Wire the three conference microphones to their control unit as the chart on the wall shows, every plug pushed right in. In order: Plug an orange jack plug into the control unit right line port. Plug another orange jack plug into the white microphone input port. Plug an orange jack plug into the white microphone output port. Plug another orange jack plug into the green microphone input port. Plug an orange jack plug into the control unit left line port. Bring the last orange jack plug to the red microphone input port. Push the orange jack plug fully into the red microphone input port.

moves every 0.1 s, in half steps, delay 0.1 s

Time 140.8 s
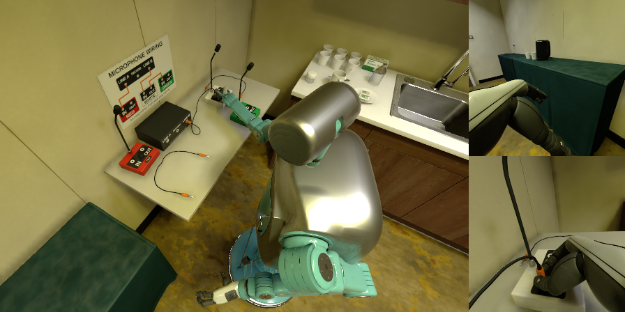C552 R484722538431561540546493589009t518529624i516562626m507544564e548694438 L494744283450576540574514566096t515512623i521394624m504394625e604686280

R515490490t497492500i499511500m500499508
R523486486m500499507e533512493
R525484484m499500506
R525484486
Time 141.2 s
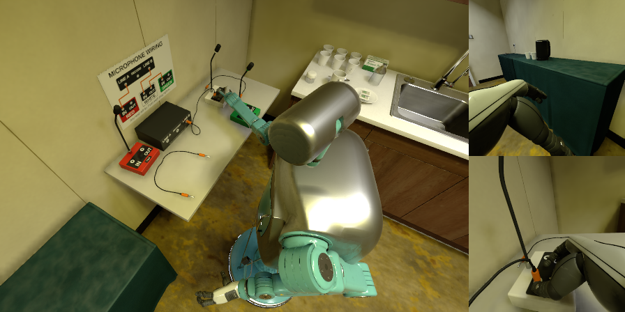C552 R488719535431561540546493589022t516521624i515573626m506543572e554696436 L494744283450576540574514566096t515512623i521394624m504394625e604686280

R515490490
Rm500500501
R500500500
hold
hold
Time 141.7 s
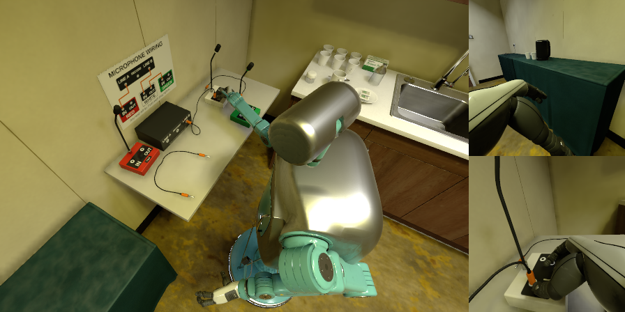C552 R490718534431561540546493589023t515521624i515573626m506543574e556697435 L494744283450576540574514566096t515512623i521394624m504394625e604686280

R499488496501502498500
R497472489499502496500
R490450478498504491500
R481430472497506489500
